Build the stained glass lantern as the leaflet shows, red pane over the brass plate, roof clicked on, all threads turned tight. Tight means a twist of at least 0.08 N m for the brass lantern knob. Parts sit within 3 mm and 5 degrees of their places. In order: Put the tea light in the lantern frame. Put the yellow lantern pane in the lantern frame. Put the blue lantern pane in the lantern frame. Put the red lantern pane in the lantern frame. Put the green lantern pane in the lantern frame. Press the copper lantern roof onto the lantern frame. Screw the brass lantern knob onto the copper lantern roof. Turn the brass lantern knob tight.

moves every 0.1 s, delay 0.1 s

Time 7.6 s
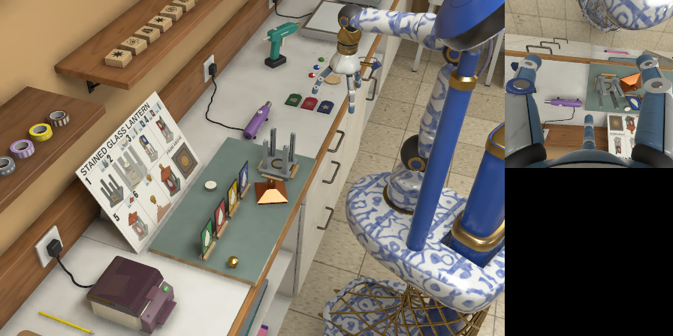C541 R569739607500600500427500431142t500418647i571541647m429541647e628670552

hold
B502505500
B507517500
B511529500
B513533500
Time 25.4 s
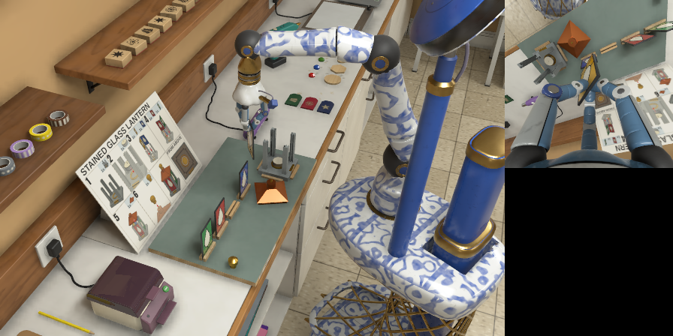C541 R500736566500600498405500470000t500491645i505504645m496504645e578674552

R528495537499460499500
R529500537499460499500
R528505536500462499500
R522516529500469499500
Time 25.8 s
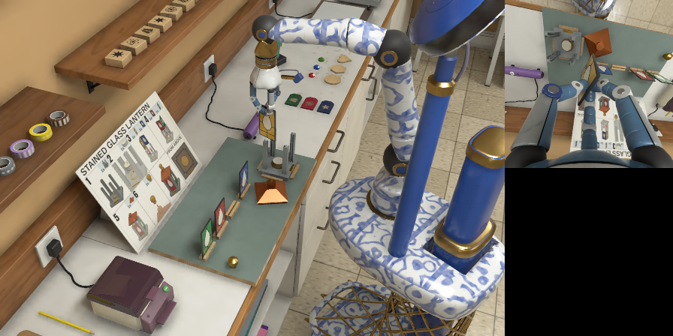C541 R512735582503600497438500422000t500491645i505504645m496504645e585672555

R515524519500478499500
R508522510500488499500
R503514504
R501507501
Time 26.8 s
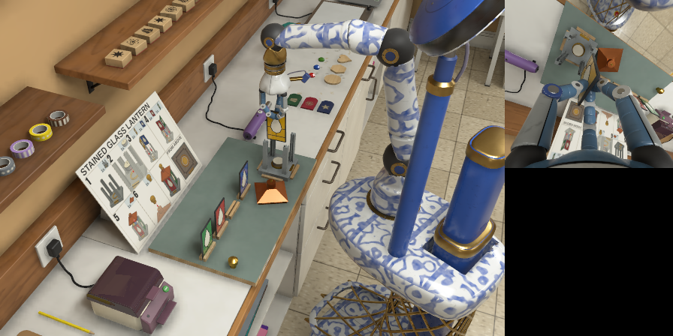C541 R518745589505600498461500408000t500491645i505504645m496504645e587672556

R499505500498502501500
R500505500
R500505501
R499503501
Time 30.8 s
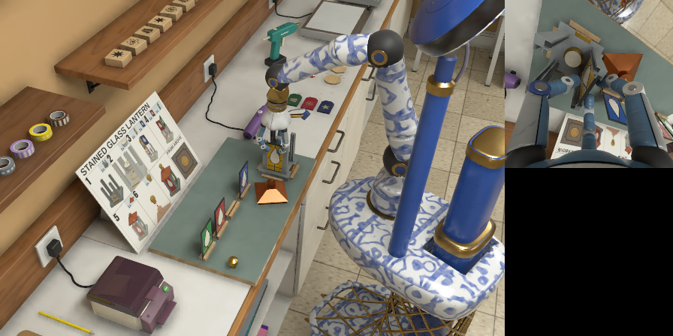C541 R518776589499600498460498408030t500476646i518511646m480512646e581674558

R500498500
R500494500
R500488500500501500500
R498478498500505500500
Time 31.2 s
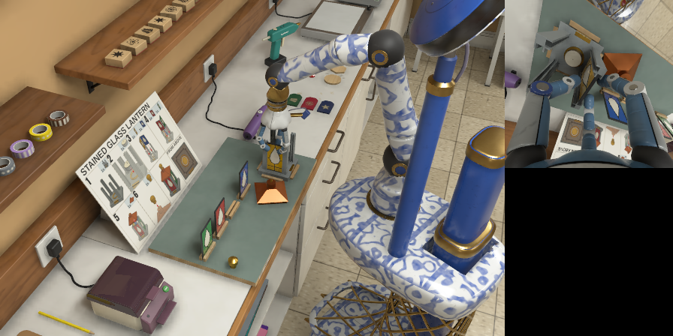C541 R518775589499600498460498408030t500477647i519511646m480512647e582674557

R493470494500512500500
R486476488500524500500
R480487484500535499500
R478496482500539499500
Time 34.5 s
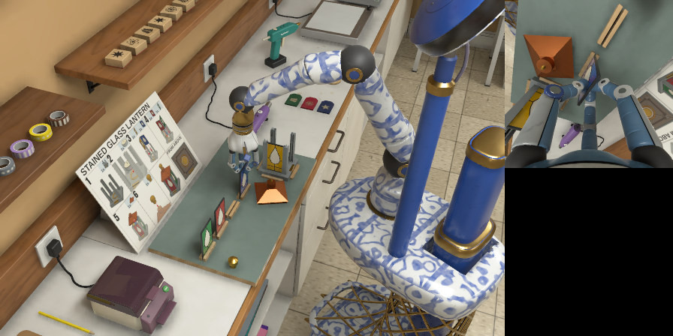C541 R493780568500600500408500538000t500492647i506505645m496505646e564681551

R501472502t500536470m537476454
R502460504m537476455
R506450510
R511446518499500500500
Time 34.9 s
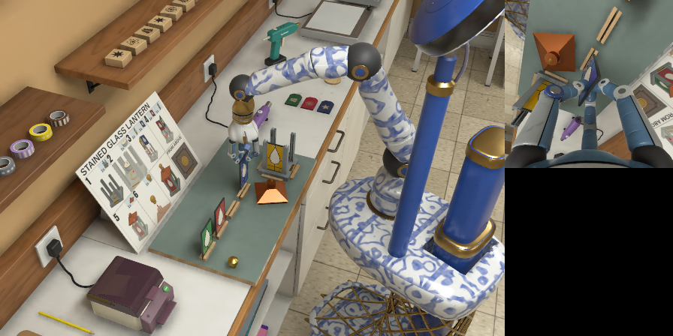C541 R494769569499600500408499538000t500492646i506506645m496506646e568679551

R517451528
R522458538498500500500
R526469545
R529478549498500500500
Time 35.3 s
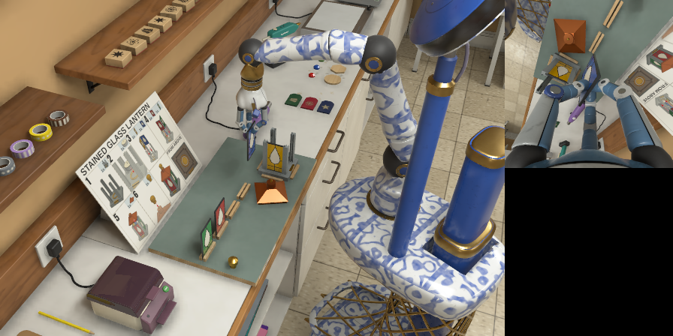C541 R501748581499600498408499538000t500492646i506505645m496506646e577675554

R527488546
R522495539499500501500
R514504524
R507509511
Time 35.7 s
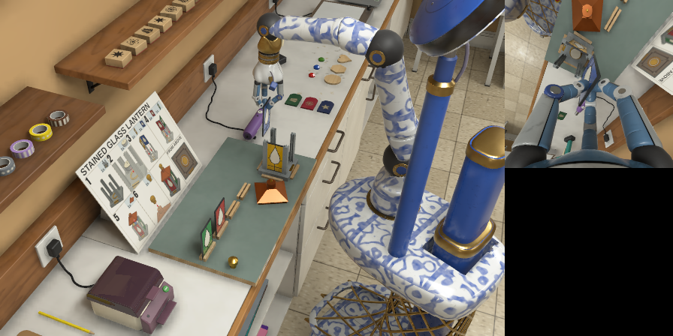C541 R512742599497600496408499538000t500492646i506505645m496506646e581674558

R502507503
hold
hold
hold
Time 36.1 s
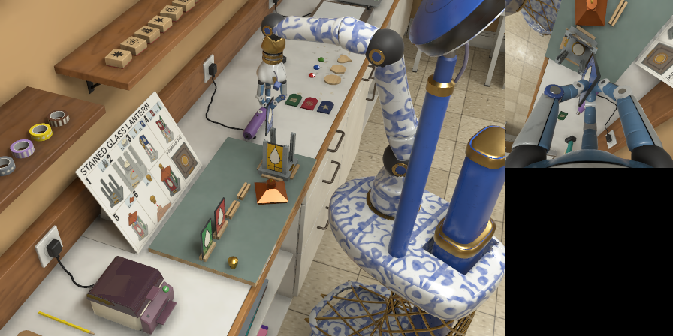C541 R514745602497600496408499538000t500492646i506505645m496506646e582674559

R500501500500501500500
R501503500500502500500
R501505499500502500500
R501505499500502500500
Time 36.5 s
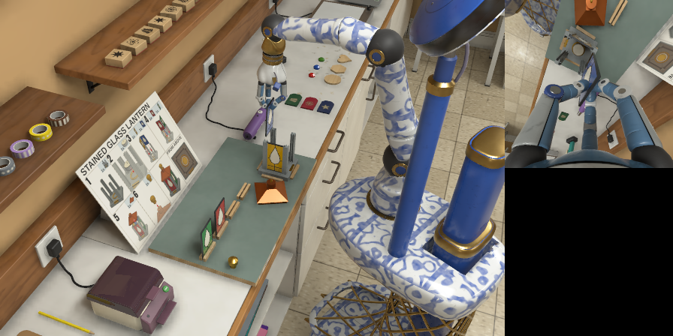C541 R514746602497600496408499540000t500492646i506505645m496506646e582674559

R501505499
R501505500
R500504500
R500502502
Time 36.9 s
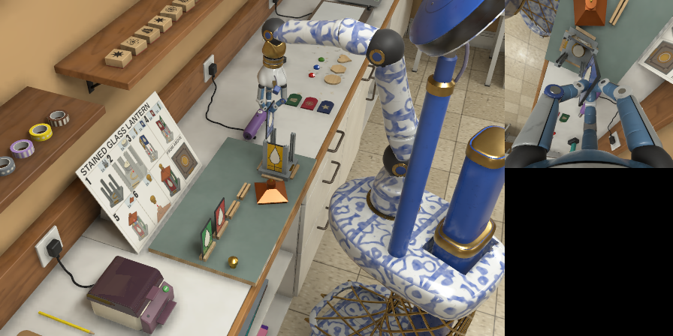C541 R514748602497600496409499541000t500492646i506505645m496506646e582674558

R501501502
R501501500501500500500
R500502498502500500500
R499503497503500499500
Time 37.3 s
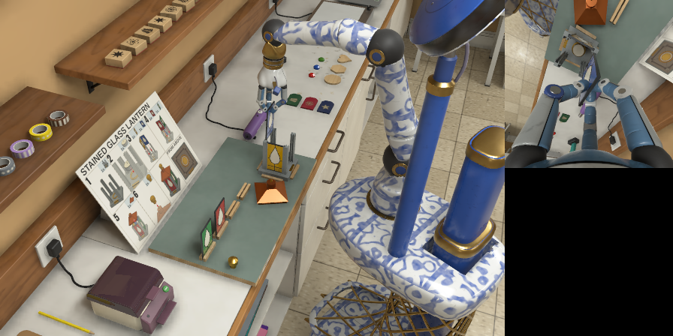C541 R515749602497600497409499541000t500492646i506505645m496506646e582674558

R498504497503500499500
R499504497502500499500
R500503498
R500502499501500500500
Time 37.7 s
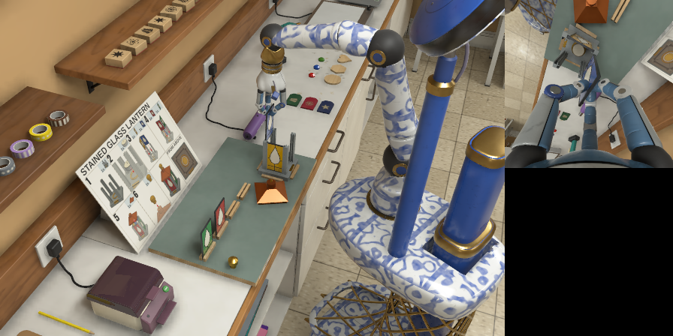C541 R514751601499600500409499541000t500492646i506506645m496506646e582674558

hold
hold
hold
R500505500
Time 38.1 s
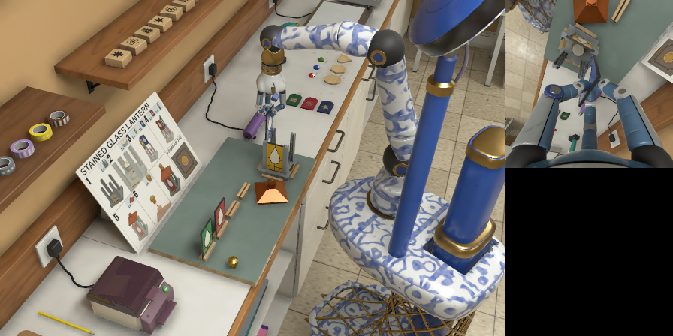C541 R514751601498600501409498541000t500492646i506506645m496506646e582674557

R500513500
R500525501
R500534501e489503500
R500538500
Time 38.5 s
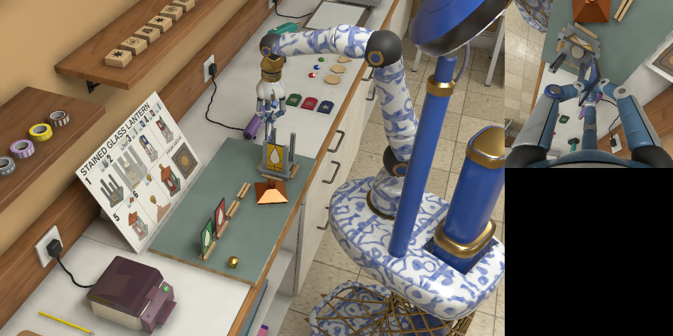C541 R514759601499600501409498541000t500493646i506506645m496506646e580674558

R500537499500500500500
R501529500
R501519500t500535471
R501512500
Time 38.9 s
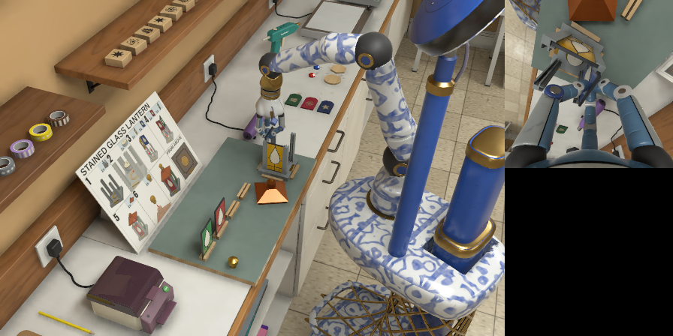C541 R514774601499600501409499541000t500493646i506506645m496506646e575676559

R501507500
R501503500
hold
hold
Rt500520488i478486482m522485481
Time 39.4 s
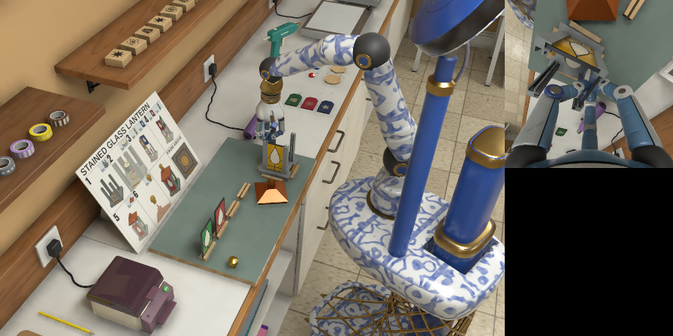C541 R514776601499600501409498541000t500492646i506506645m496506646e574677559

Rt500501500i499500500m501500500
Rt500499500i501500500m499500500
Rt500499500i501500500m499500500
Rt500498499i501500499m499500499
Rt500498499i501500499m498500499
Rt500491500i508503500m490503500
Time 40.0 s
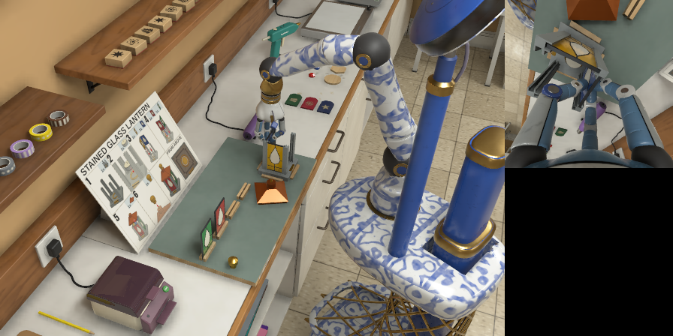C541 R514776601499600501409498541006t500490646i508508646m494508646e574677559

Rt500488501i514505501m484505500
Ri514505501m483504500
Ri506502501m492502500
Rm499500501
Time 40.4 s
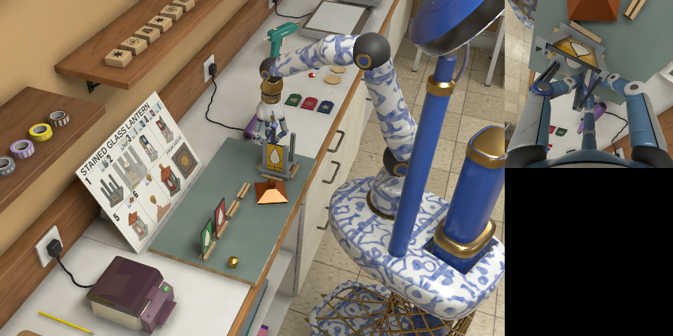C541 R514777601499600501409499541028t500479647i520512646m481512646e574677559

hold
Ri499499500
R500499500m501499500
R500497500
R500492500
R499483498
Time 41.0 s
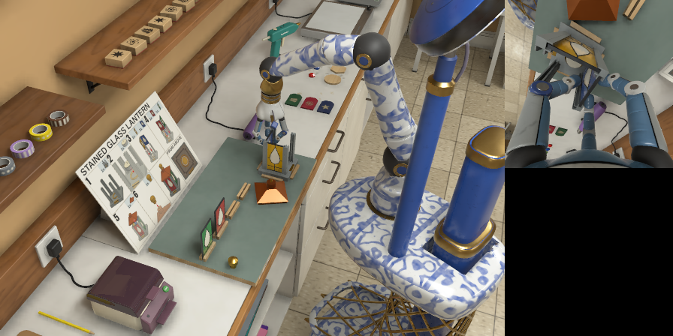C541 R514776601499600501409498541031t500477647i520512646m480512647e574677559

R497473495
R492472484
R484481467
R477491454500499499500
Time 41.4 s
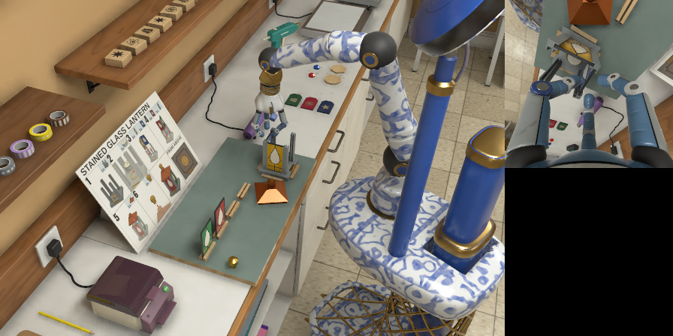C541 R512766598498600501409498541030t500477647i520512646m480512647e577675557

R475498448
R474500448
R475501448499499500500
R475501448
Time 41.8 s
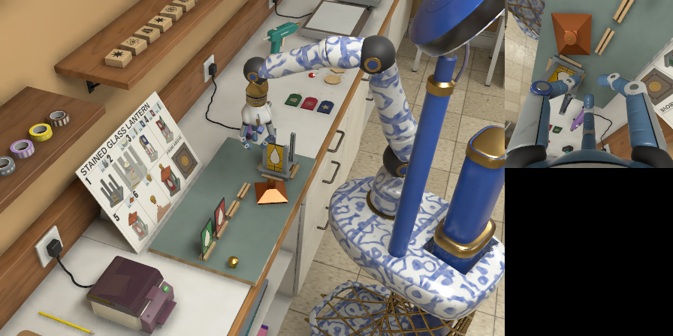C541 R502764577500600501409499541030t500477647i520512646m480512647e575676552

R475501448499499500500
R475502448
R475502448
R475501449499499501500e480512481
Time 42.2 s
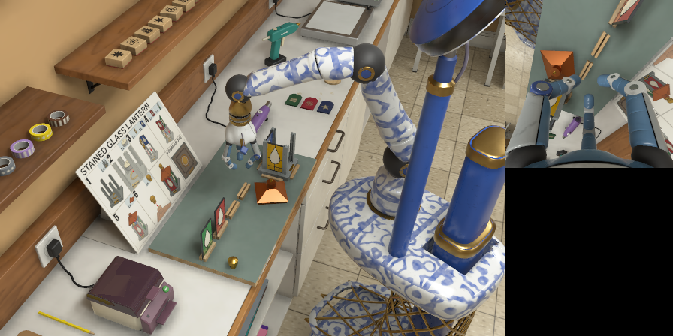C541 R491765555500600501408500539030t500477647i520512646m480512647e567679547

R476501449
R478505454500499500500
R482512464500499500500
R488516477
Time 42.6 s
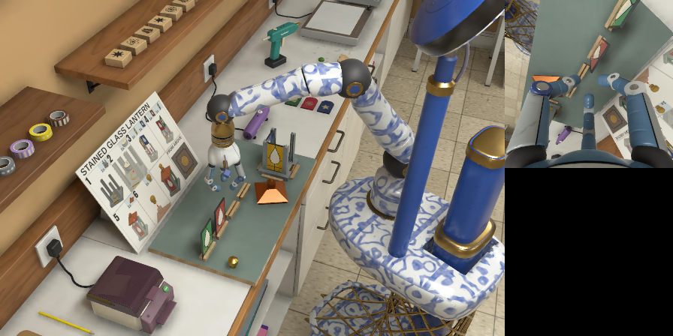C541 R480766533501600501408500538030t500477647i520512646m480512647e558685539

R495515489
R499510497
hold
hold
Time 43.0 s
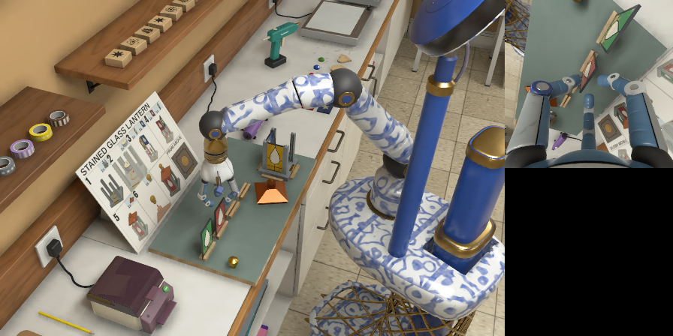C541 R476772527501600501407500538030t500477647i520512646m480512647e554689536

hold
hold
R500503502t500503500i498499500m503498500
R500507503499501500500t500506500i496498500m505497500
R500514503i496498500m505497500
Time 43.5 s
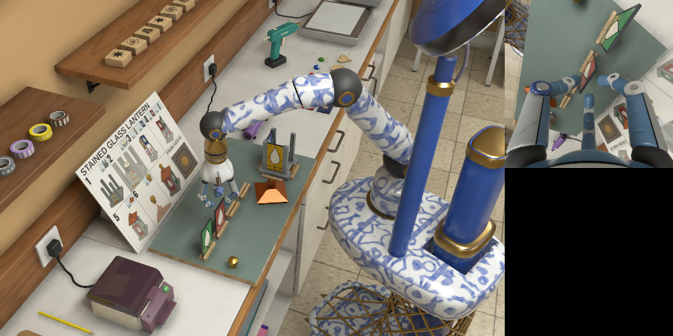C541 R476772527500600500407500538029t500478647i520512646m480511647e554688536

R500518502t500506500i496498500m505497500
R500515500t500505500i496497500m505497500
R500510500t500505500i496497500m505497500
R501505500t500506500i496497500m505497500
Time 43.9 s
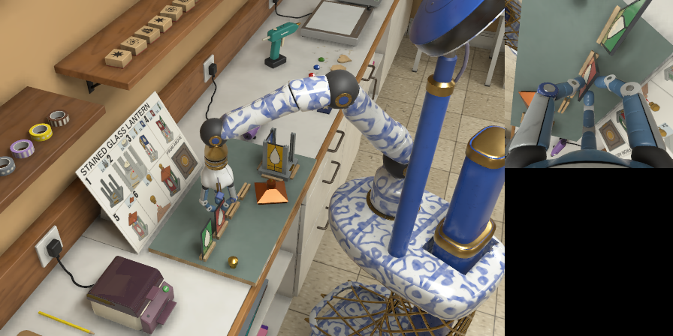C541 R476779528500600499408501539016t500486647i515509647m486508647e552690536

Rt500506500i496498500m505497500
Rt500500499i495498500m506496499
Rt500499499i499500500m506496499
Rt500510495i491494495m511493493
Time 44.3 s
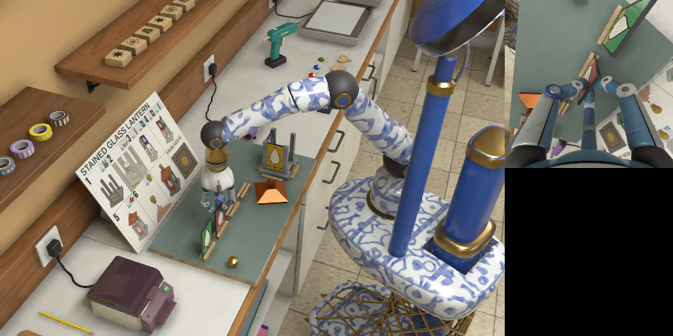C541 R477780528500600499408500539008t500490648i512507647m490507648e552690536

Rt500526486i475485480m526484478
R500499500t500536474i464479463m536477459
R500493500t500537470i463477458m537475454
R500485501t500535471
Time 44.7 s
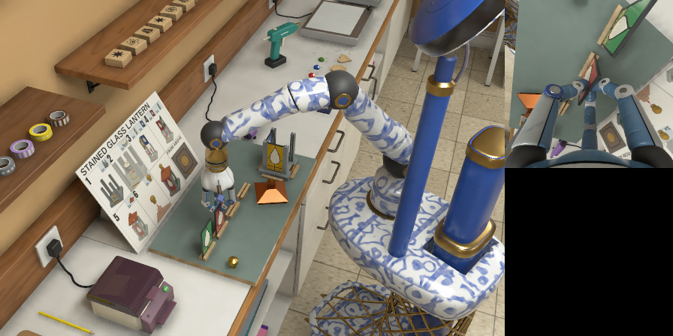C541 R476780528500600499408500539000t500492646i507506645m496506646e552690536

R502473503t500535471i464477459m536475455
R505463507
R514459518
R524462531
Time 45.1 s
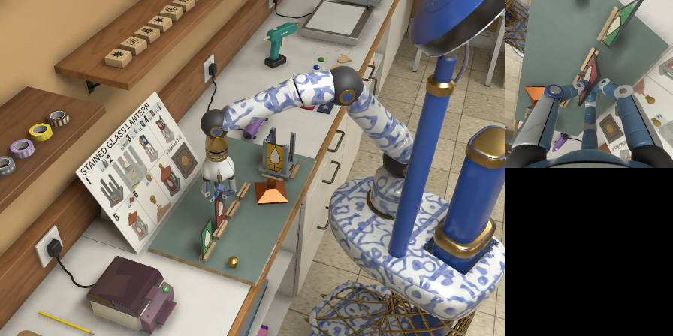C541 R477769529500600499408500539000t500493646i506506644m497506645e556687537

R532471541
R536480546499500500500
R537485547
R538485548
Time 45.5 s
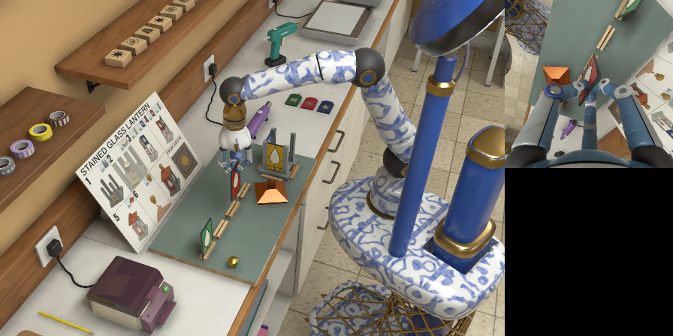C541 R490757545499600499408499539000t500493646i506506644m497506645e570678544

R537485548500500500500
R537485548499500500500
R537486548
R537486548
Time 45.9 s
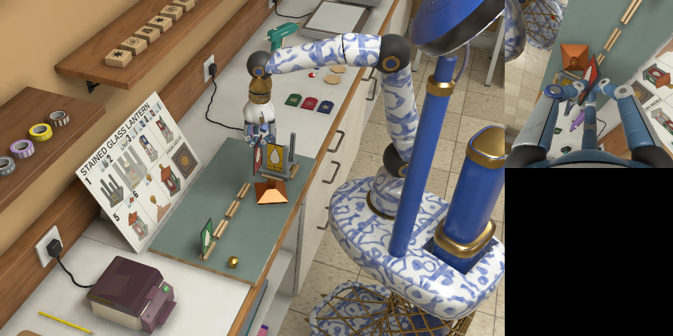C541 R506750565498600497408499538000t500493646i506506644m497506645e585672550

R538486548500500499500
R537486547
R533489542500500499500
R528493535500500500500
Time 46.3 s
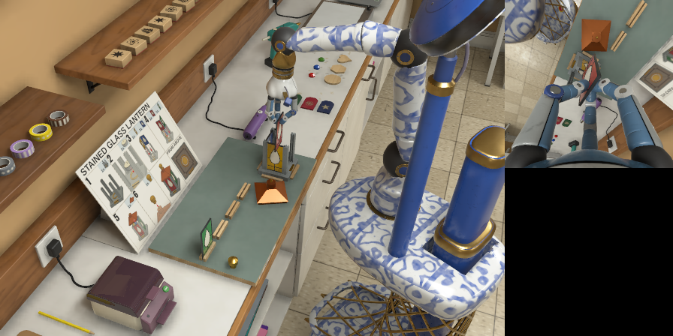C541 R523744585497600496408499538000t500493646i506506644m497506645e596670552

R517502523m536475455
R508508511500500499500
R502507503
hold
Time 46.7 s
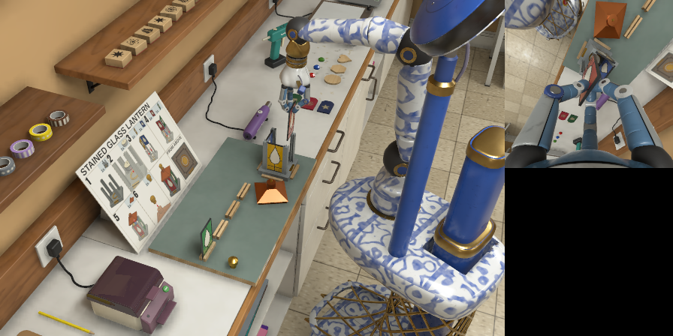C541 R531744595497600496408499538000t500493646i506506644m497506645e598670553

hold
R500500500
hold
hold
R500501500500501500500
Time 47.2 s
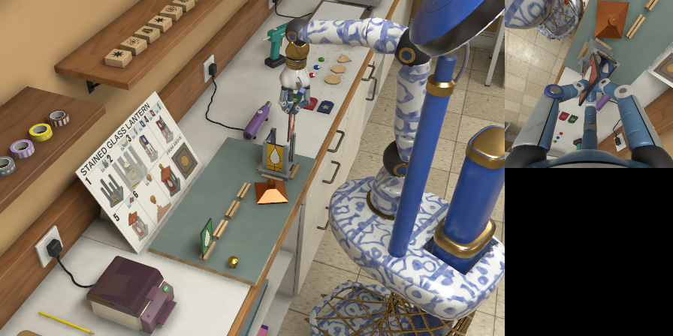C541 R531745595498600496408500538000t500493646i506506644m497506645e598670553

R500503500500502500500
R501505500500503501500
R501505500
R500505500500501500500
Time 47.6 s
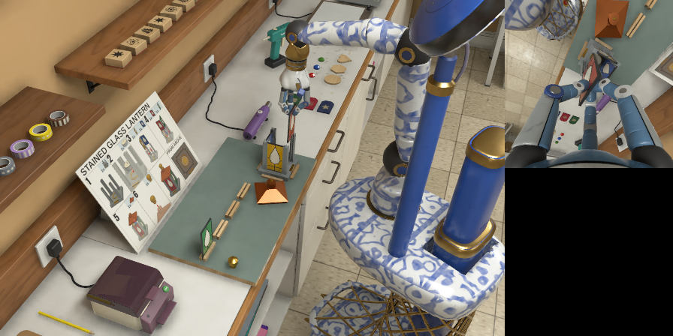C541 R531747595497600496409499541000t500493646i506506644m497506645e598670553

R500504500
R501502501
R501501502
R500502500501500500500
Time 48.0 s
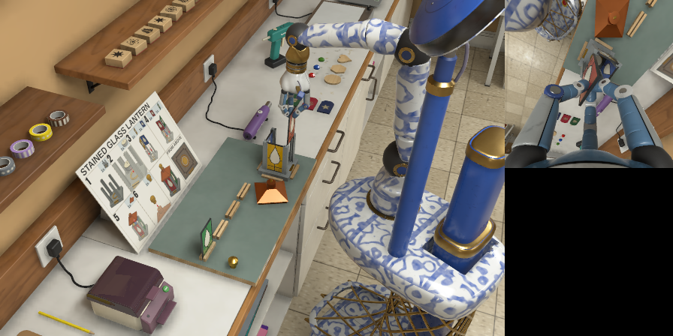C541 R531748595497600496409499541000t500493646i506506644m497506645e598670553

R499503498502500499500
R499503497503500499500
R499503497503500499500
R499504497
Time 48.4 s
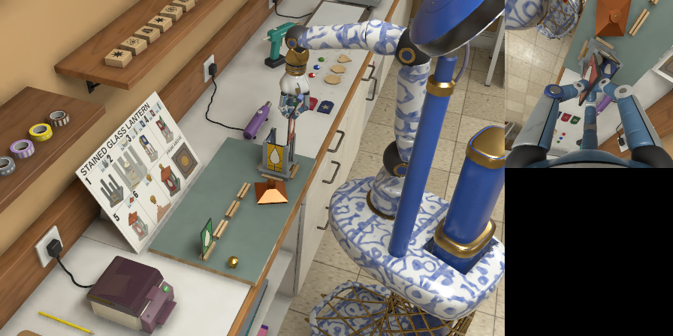C541 R531750595498600498409499541000t500493646i506506644m497506645e598670553

R499503498501500500500
R500501499501500500500
R500500500
hold
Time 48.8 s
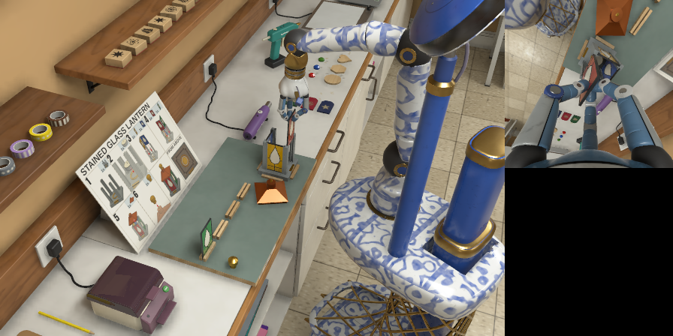C541 R531751594499600501409499541000t500493646i506506644m497506645e598670552

hold
R501505500
R501513500
R500525500
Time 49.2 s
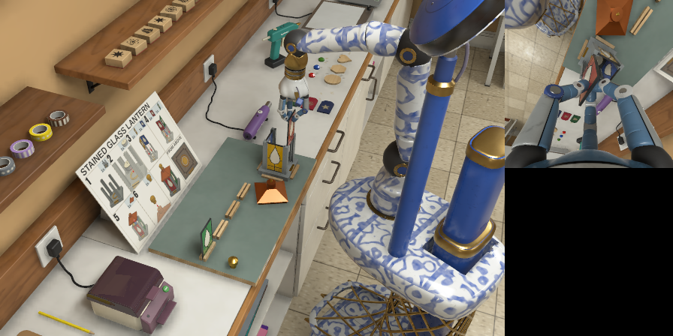C541 R530751594499600501409499541000t500493646i506506644m497506645e598670552

R500534500
R500538500
R500537500
R500529500
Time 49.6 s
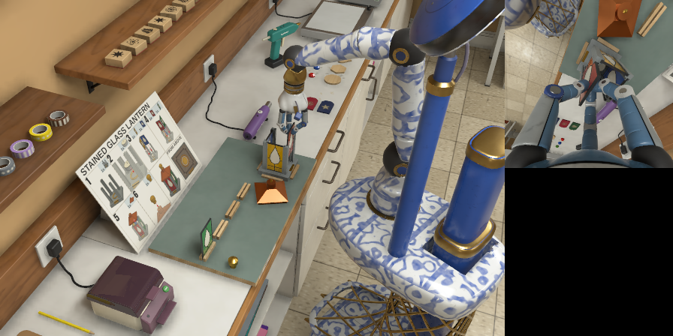C541 R531766594499600501409499541000t500493646i506506644m497506645e593671554

R500519500
R501512500
R501507500
R500503500
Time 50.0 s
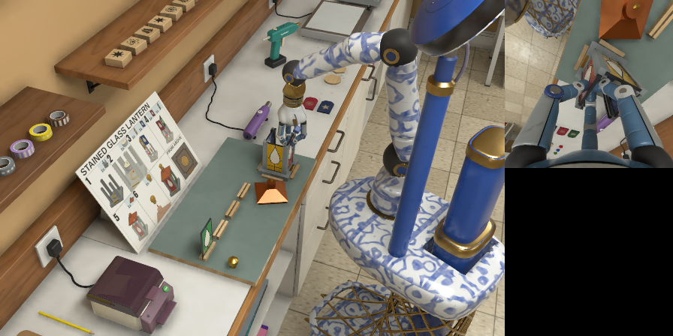C541 R530776594499600501409499541000t500493646i506506644m497506645e589672555

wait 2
Rt500520488i478486483m522485481
Rt500501500i499500500m501500500
Rt500499500i501500500m499500500
Rt500499500i501500500m499500500
Rt500499499i501500499m499500499
Rt500498499i501500499m498500499
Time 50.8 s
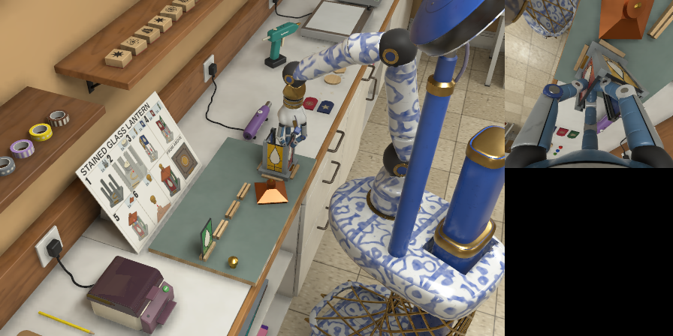C541 R530776594499600501409499541004t500490647i508507646m495508646e589672555

Rt500494499i504501500m492502499
Rt500493500i504500501m490501500
Rt500496501i504500502
Ri504500502m495500501
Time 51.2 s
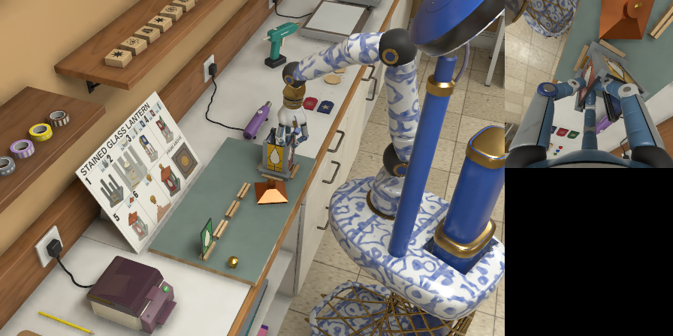C541 R530776594499600501409499541013t500485646i511508645m489509645e588672555

R500499500i505500501m497499501
Ri505500501m498498501
R499499500
Ri505501502
Ri505501502m500498501
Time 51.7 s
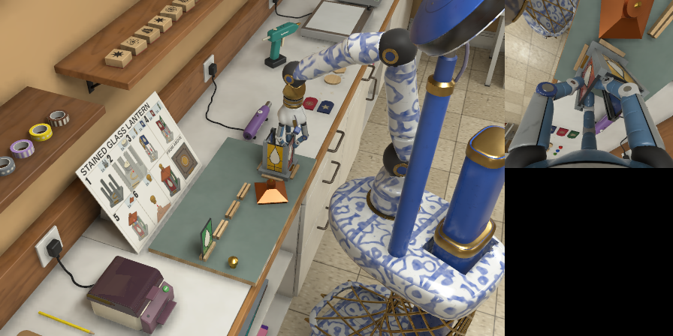C541 R530776595499600501409499541017t500484647i512507646m484509647e588672555

Ri506502502
Rm500498500
R500496500t500494500i511505501m495501499
R500490500t500493500i513506501m493502499
